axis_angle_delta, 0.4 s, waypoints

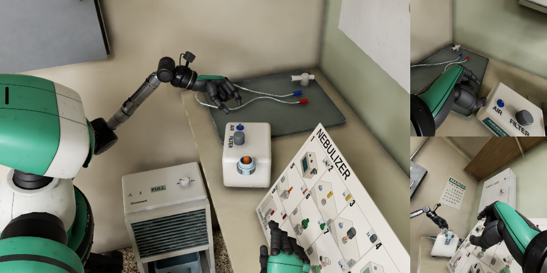R 516 -163 192, 8 96 -26, 31 22 92, 29, tips 15 17 124, 15 77 125, 6 44 74, -10 40 66, -21 39 60. L 551 353 144, 46 -63 -63, -80 -60 2, 22, tips 15 -21 125, 15 -73 125, 6 -43 74, -10 -40 66, -22 -39 59. Base. Camera 363 -643 867, 8 77 -64, 99 -15 -7

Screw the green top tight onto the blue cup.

right position: 0.0 0.0 0.1; gripper: 2.8; thumb: 0.0 0.1 0.0; index: 0.0 0.0 0.0; middle: 0.0 0.0 0.1; ring: 0.0 0.0 0.0; little: 0.1 0.0 0.0
left position: 0.6 3.2 -5.9; rotation: 0.20 0.03 0.98 6.3; thumb: 0.0 0.0 0.0; index: 0.0 0.0 0.0; middle: 0.0 0.0 0.0; ring: 0.0 0.0 0.0; little: 0.0 0.0 0.0
base: 0.0 0.0 0.0
